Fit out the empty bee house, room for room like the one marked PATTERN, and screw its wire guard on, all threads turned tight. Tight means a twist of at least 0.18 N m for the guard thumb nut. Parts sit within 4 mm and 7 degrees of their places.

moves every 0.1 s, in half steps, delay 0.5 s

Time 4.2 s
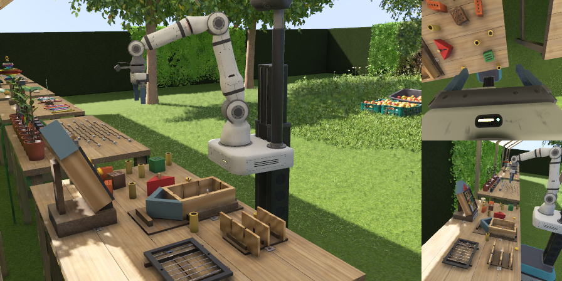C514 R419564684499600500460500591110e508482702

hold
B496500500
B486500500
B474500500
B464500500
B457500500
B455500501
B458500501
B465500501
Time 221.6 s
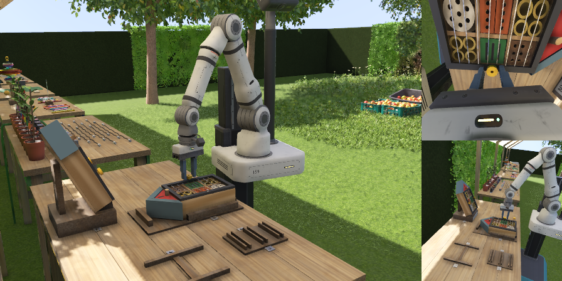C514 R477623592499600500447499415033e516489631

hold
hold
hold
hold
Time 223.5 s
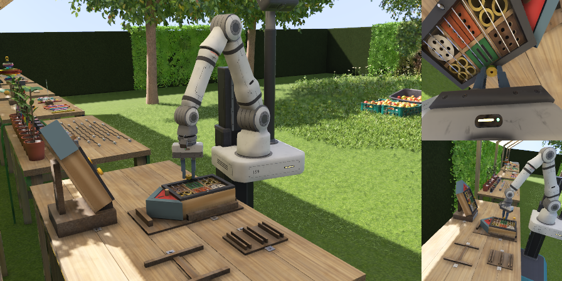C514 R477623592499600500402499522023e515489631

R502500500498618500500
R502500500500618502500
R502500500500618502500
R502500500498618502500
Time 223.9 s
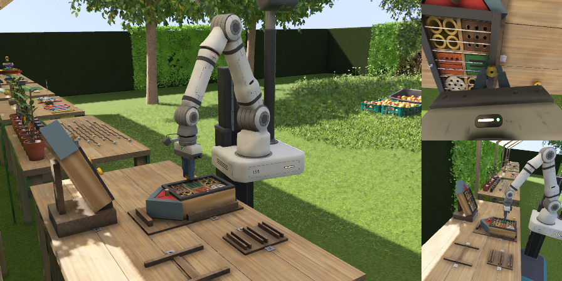C514 R477623592499600500464500593023e515489631

R502500500498618500500
R502500500498618502500
R502500500498620502500
R502500500498620502500
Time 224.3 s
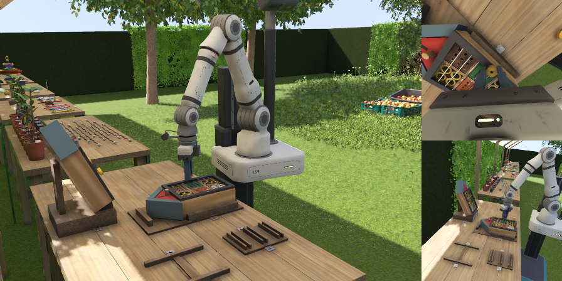C514 R477623592499600500539500592023e515489630

R500500500498618500500
R500500500500610500500
R500500500500570502500
R500500500500526502500
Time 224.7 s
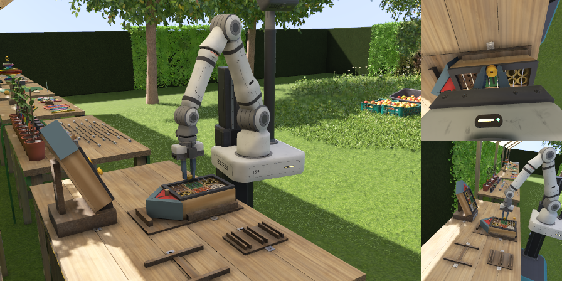C514 R477623592499600500595501530023e515489630

R500500500500504500500
hold
hold
R500500500500500500510
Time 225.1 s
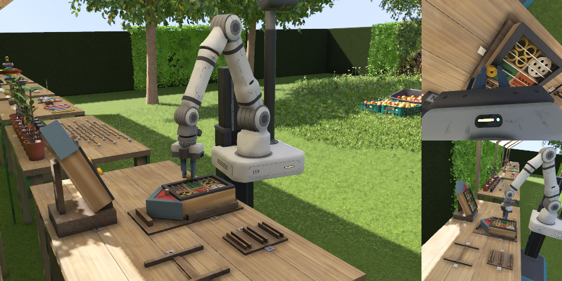C514 R477623592499600500587501451023e515489630

hold
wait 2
R500498500500492500500
R500498500500454500500
R500500500500412500500
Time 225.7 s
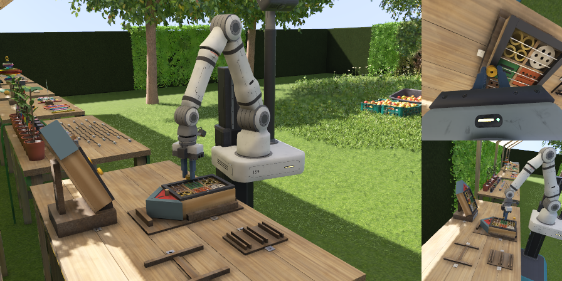C514 R477623592499600500585501447027e515489630

R500500500500390500500
R500500500500386500500
R500500500500384500500
R500500500502384500500
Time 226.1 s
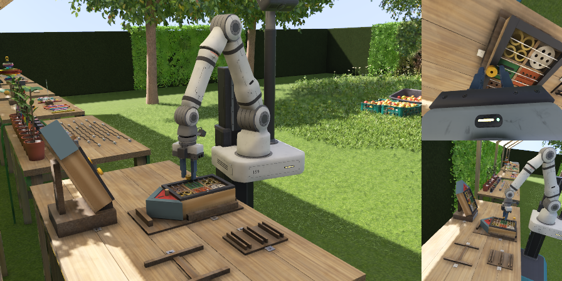C514 R477623592499600500591501459033e515489631

R500500500502386500500
R500500500500386500500
R500500500500386500500
R500498500502386500500
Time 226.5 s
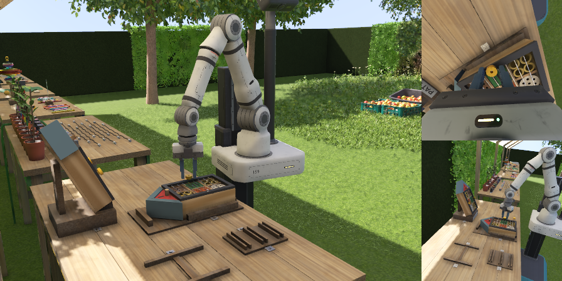C514 R477623592499600499592501540033e515489631

R500498500502386500500
R500500500502386498500
R500500502500386498500
R500500500500384500500
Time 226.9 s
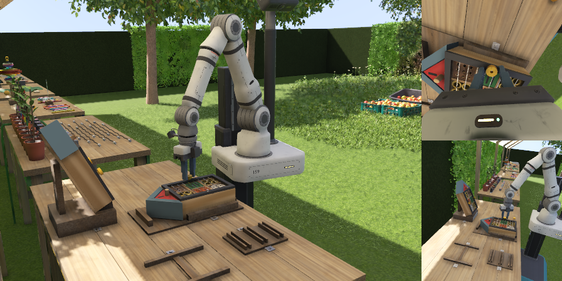C514 R477623592499600499541501591033e515489631

R500500500500384500500
R500500500502386500500
R500500500502386500500
R500500500500386500500
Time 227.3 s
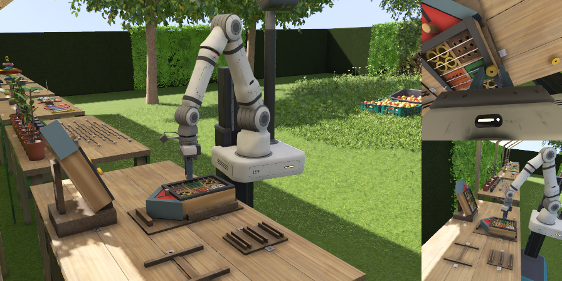C514 R477623592499600499450500587033e515489631

R500500500500386500500
R500500500502386500500
R500500500502384500500
R500500500500384500500
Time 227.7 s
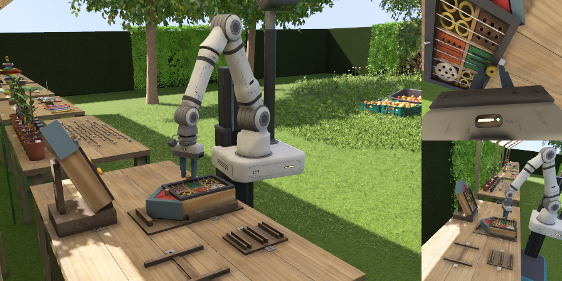C514 R477623592499600500402499520033e515489631

R500500500500386500500
R500498500500386500500
R500498500502386500500
R500500500502394500467
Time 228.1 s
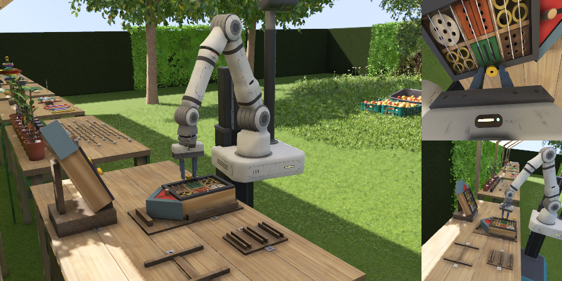C514 R477623592499600500420499440033e515489630

R500500500500432500500
R500500500500474500500
hold
hold
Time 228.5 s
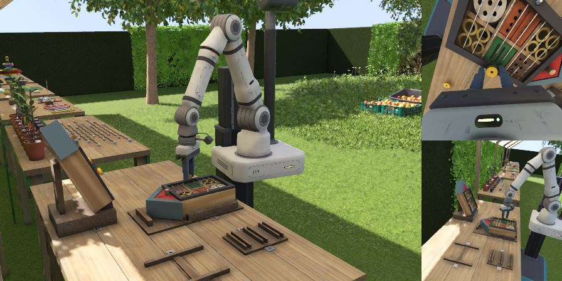C514 R477623592499600499482499402033e516489631

hold
R500500500500548500500
R500500500500594500500
R500500500500614500500
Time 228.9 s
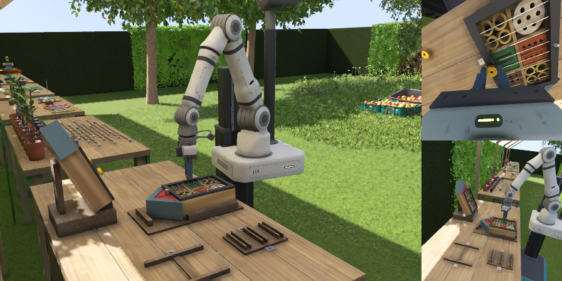C514 R477623592499600500523500403023e516489631

R500500500498614500500
R500500500498614500500
R500500502498614500500
R500500502498616502500
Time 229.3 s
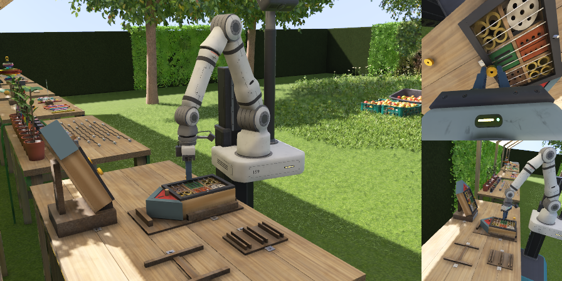C514 R477623592499600500489500401023e515489630

R500500502500616502500
R500500502500614500500
R500500502500614500500
R500500502500614502500
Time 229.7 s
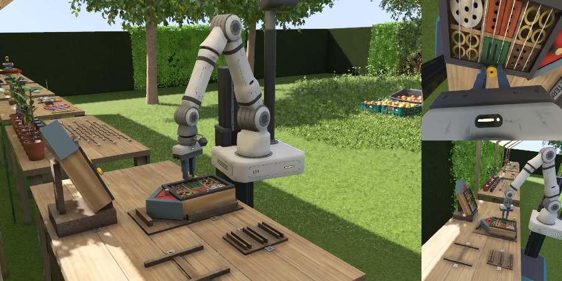C514 R477623592499600500419499442023e515489630

R502500502500616502500
R502500502500616502500
R502500502500614500500
R502500502500614500500
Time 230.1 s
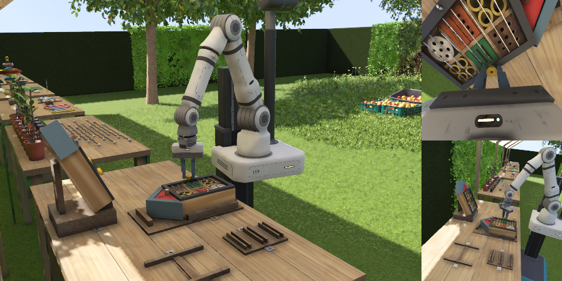C514 R477623592499600500403499523023e515489630

R502500500498614500500
R502500500498614502500
R502500500498614502500
R502500500498616500500
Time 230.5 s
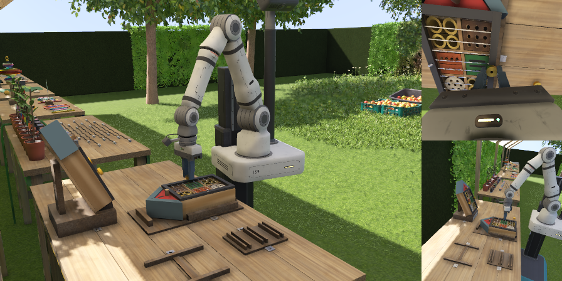C514 R477623592499600500453500588023e515489630

R502500500498616500500
R502500500498614500500
R502500500498614500500
R502500500498614502500
